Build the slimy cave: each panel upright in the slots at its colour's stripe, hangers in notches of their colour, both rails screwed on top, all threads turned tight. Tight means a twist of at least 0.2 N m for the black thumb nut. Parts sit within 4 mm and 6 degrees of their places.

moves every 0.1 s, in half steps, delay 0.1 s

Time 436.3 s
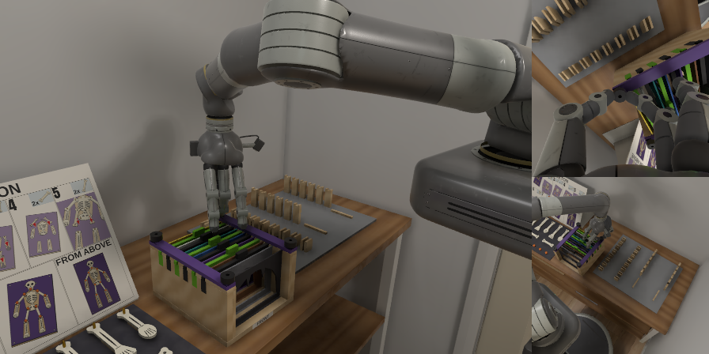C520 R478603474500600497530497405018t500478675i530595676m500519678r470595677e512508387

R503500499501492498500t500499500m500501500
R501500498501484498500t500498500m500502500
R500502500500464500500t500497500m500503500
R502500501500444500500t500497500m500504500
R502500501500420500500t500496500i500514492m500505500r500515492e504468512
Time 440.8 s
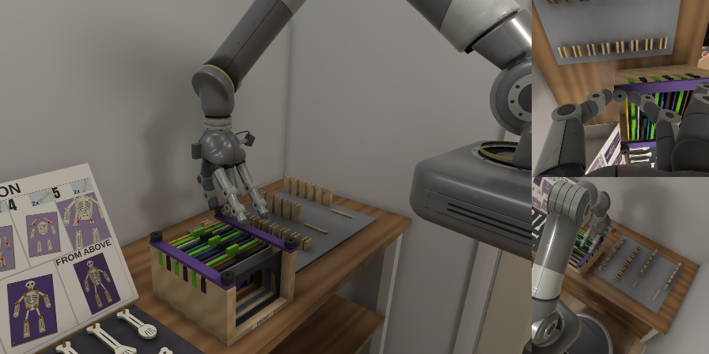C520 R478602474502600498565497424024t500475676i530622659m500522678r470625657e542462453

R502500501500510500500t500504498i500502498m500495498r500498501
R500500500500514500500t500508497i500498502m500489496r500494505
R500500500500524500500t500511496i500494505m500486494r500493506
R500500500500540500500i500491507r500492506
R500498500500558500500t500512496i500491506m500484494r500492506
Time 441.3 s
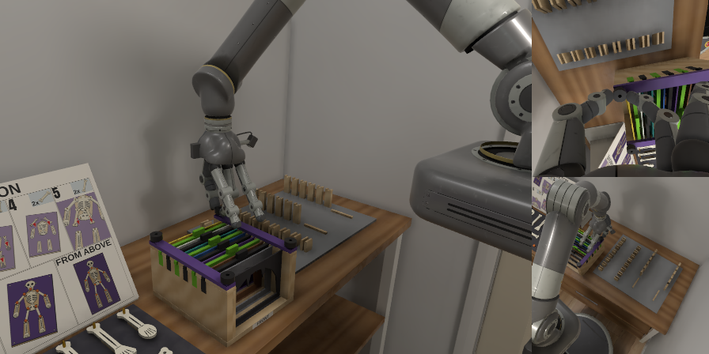C520 R478602474502600497552497414021t500476676i530618663m500520678r470619662e541462451

R500498500500582500500i500494504m500484494r500492506
R503500499500598500500i500498502r500492505
R503498499500604500500i500501499r500492505
R501498498500606500500r500492505e484494461
R501500498499608502500i500499500r500492505
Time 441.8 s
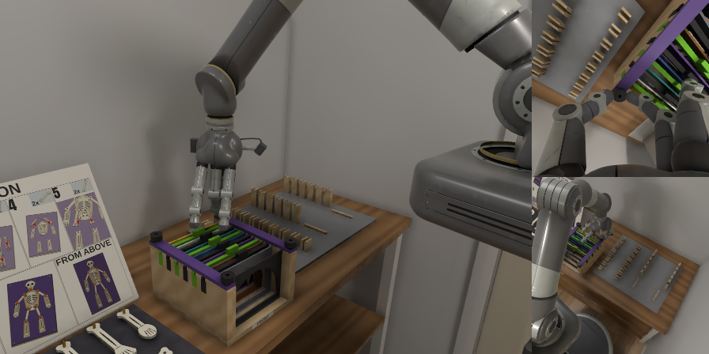C520 R478602474499600497470497405020t500476676i530607671m500520677r470607670e538461443

R501500498499606502500i500496502r500492505
R501498498500606500500i500494503r500493504e482502454
R501498498500606500500i500494503
R499498497500606500500i500494503r500498501
R499500497500606500500i500494503e477510448
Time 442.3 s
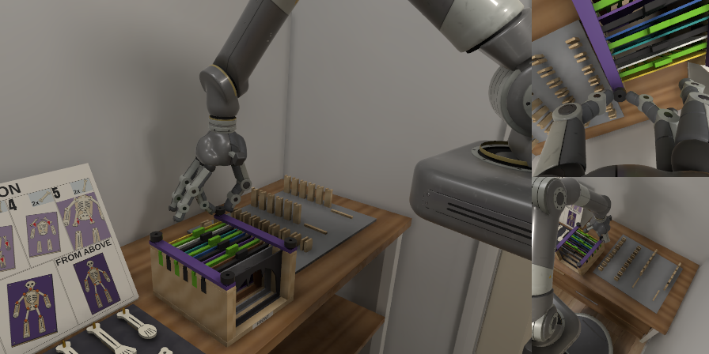C520 R478602474496600500401496486020t500476676i530601674m500520677r470598676e534461432

R499500497500606500500
R499498497500606500500
R499498497500606500500i500497501r500499500e476520446
R499500497499606502500
R499500497500606500500
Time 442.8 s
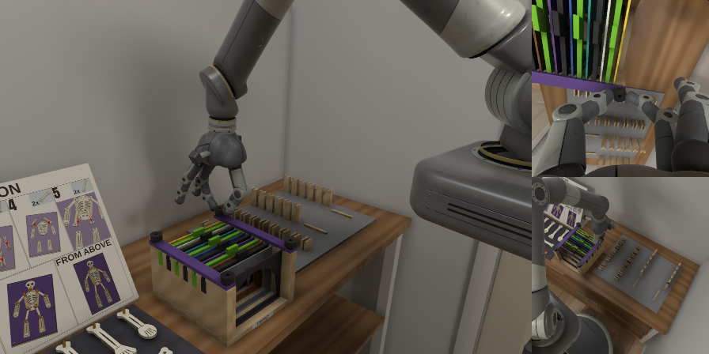C520 R478602474498600503429496570020t500476676i530596676m500520677r470597676e527466418

R498498499500606500500r500498500e474532445
R498500499500606500500
R498498499500606500500
R498498499500606500500
R498500499502608501500e478546452
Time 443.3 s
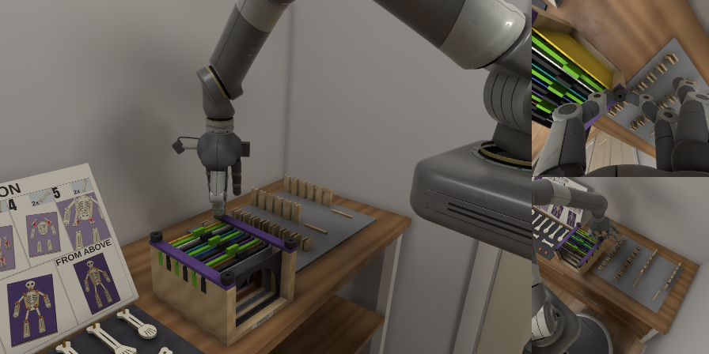C520 R479602474501600503522497597020t500477676i530594676m500520678r470594676e521475405

R498500499502608501500
R498498499500606500500
R497500501500606500500
R499500502500606500500e484550471
R500498500500606500500
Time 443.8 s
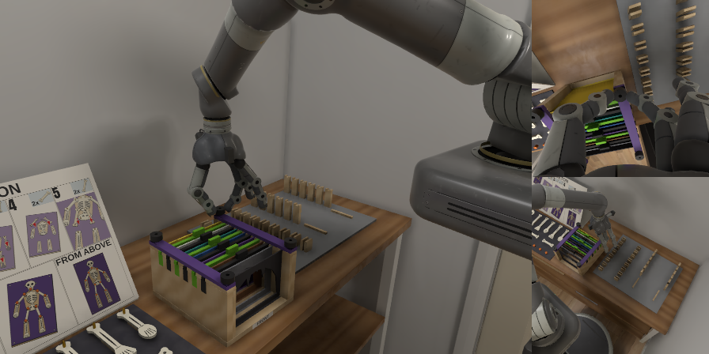C520 R478603474503600501595496532020t500477676i530594676m500520678r470594676e516488395

R499500502500606500500
R500500500499606502500
R502498501499606502500e490546480
R502500501500606500500
R502500501500604500500
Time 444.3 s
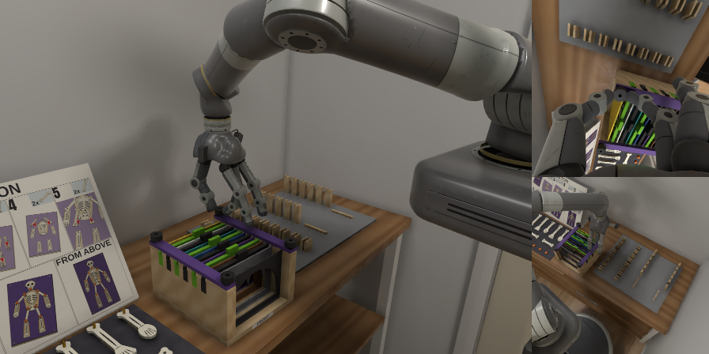C520 R478603474502600498577497436020t500477676i530594676m500520678r470594676e513501389

R502498501500584500500
R503498499498560499500
R501500498498532499500
R501500498500510500500
R503498499
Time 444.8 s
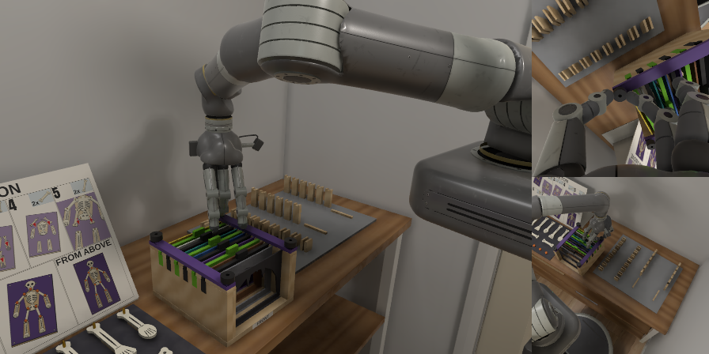C520 R478603474501600497528497404020t500477676i530594676m500520678r470594676e513507387

hold
Rt500509497m500488495
R503498499500498500500t500503499m500496499
R501500498500496500500t500499500m500501500
R501500498500490500500t500498500m500502500
R503500499500484500500t500497500m500503500e500498500
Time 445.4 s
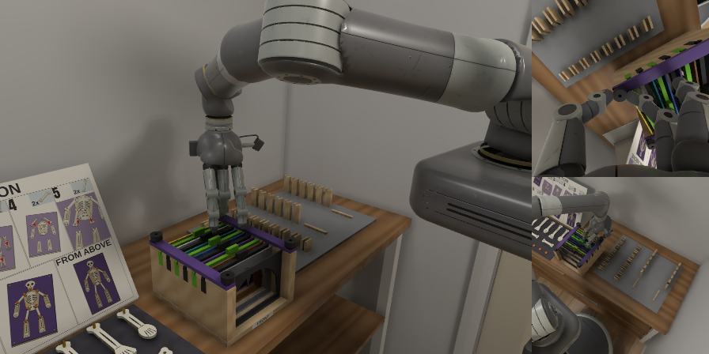C520 R478603474501600497531497405023t500475676i530594676m500521678r470594676e513506387

R502500501500464500500t500497500m500504500
R500500500500442500500t500497500i500502499m500504500r500502499
R500498500500420500500i500504498r500504498
R501498503500402500500t500499500i500515492m500502500r500517491
R501498503500394500500i500517491r500520489e509456518
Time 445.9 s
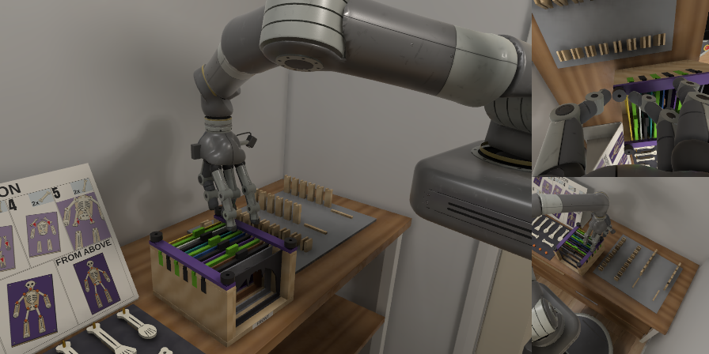C520 R478603474502600498575497434031t500471676i530597675m500525678r470597675e514498391

R500500500500392500500i500516490r500517490
R500500500503392499500i500516489r500515489
R500498500502392501500i500513490r500511492
R502498501500392500500
R502500501500392500500r500504497e514458526
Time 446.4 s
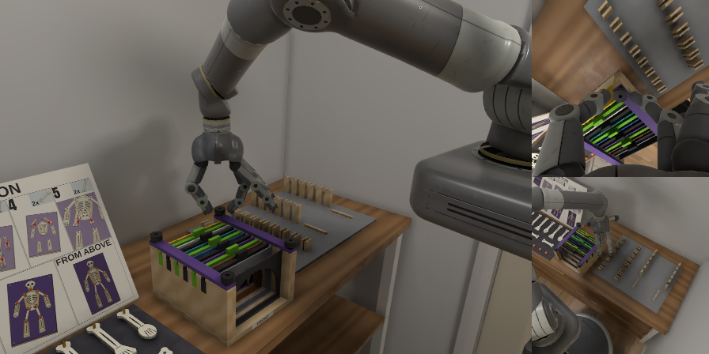C520 R478603474503600501595497530032t500471676i530622659m500526678r470622659e517485397

R500500500500392500500i500502498r500501499
R500500500501394498500
R499498502500394500500
R500498500500394500500i500503497r500502498
R500498500500392500500e521462539
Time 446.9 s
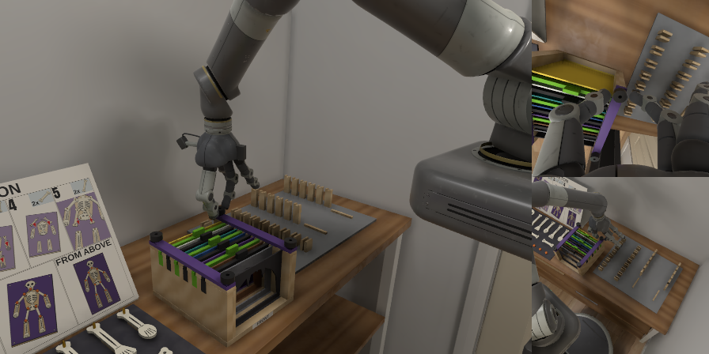C520 R478603474500600504513496599032t500471676i530622659m500526678r470622660e522473407

R500500500500392500500r500504496
R500500500500392500500
R502498501500394500500
R502498501500394500500
R500500500500392500500
